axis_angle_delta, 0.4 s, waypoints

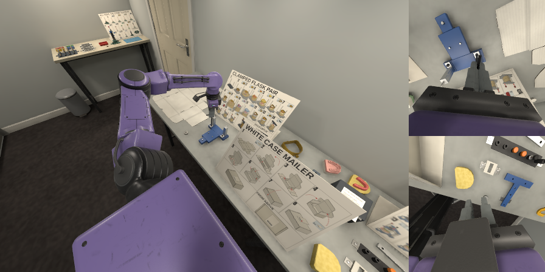R 411 -300 212, 0 0 -100, 48 -87 0, 20. L 491 498 125, 0 0 -100, 52 85 0, 4. Base. Head 52 52. Camera 97 59 672, 38 49 -79, 79 -61 0

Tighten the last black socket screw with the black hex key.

right position: 0.0 0.0 0.0
left position: 0.1 0.2 0.0; rotation: 0.00 0.01 -1.00 63.3; gripper: 0.0
base: 0.0 0.0 0.0
head: -0.1 0.0
